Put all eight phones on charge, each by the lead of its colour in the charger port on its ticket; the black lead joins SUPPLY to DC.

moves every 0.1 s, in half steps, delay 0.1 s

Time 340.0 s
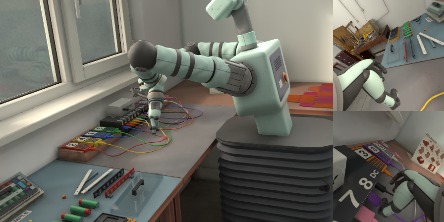C517 R472632673483598509547500588027t512513591i513570591m506537562e526562684 L477616561483599497482500598031t513490591i513430592m505464562e480538523

R519462494500502500500t501489497
R541454503500508500500t502501499
R566458516500514500500t502506499
R585472528499518498500t501507499e536482556
R592482536499522498500e542492562
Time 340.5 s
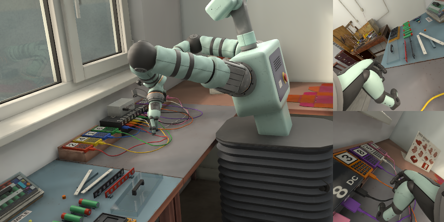C517 R486622675484598510554500584033t512507591i513570591m505537562e533553694 L477616560483599497482500598031t513490591i513430592m505464562e480538522

R593488538499524498500
R595488538499524498500t500501500
R596488539499524498500e553482550
R595488538499524498500
R597488537499524496500
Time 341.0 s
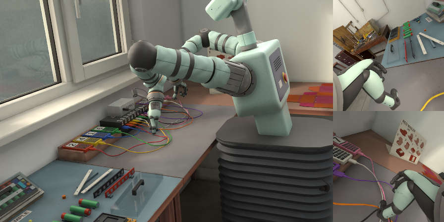C517 R508619685486598513570501572031t512509591i513570591m505537562e545550707 L477616561483599497482500598031t513490591i513430592m505464562e480538522

R595488538499524496500
R595488538499524498500
R592488536501522497500
R582488531501520497500
R568490526499516498500
